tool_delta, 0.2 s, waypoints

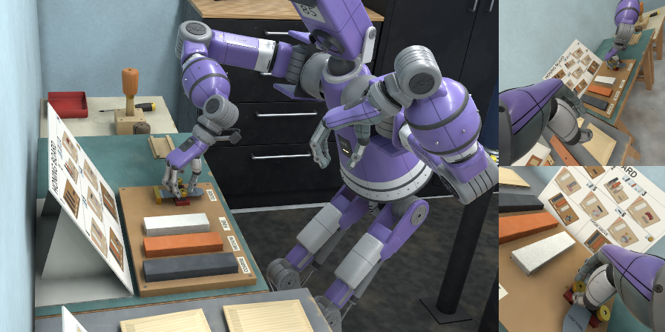R -98 777 1359, 0 100 0, -85 0 -53, 18, tips 15 29 124, 24 62 125, 6 63 125, -10 42 58. L 211 494 1024, 0 100 0, 95 0 -30, 30, tips 15 -24 124, 21 -69 126, 4 -69 125, -12 -70 122. Base. Camera 834, 4 45 89, 100 -9 0

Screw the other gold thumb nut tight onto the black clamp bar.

R500500500500499555485t501507498i499497500m500498499r500500500 L500500500500500500501t500500500i500500500m500500500r500500500 B500500500
